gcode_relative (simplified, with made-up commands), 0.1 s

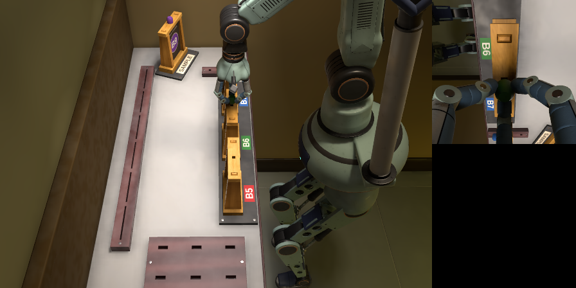R 292 -7 208, 0 -2 -100, 86 -50 1, 16, tips 0 -16 146, 15 9 146, -12 8 146. Base. Camera 336 952 1095, 0 -66 -75, -100 0 -1

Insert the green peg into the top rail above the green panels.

G91 G1 X0.0 Y-0.1 Z-3.5 A0.0 B0.0 C0.0 S1.6
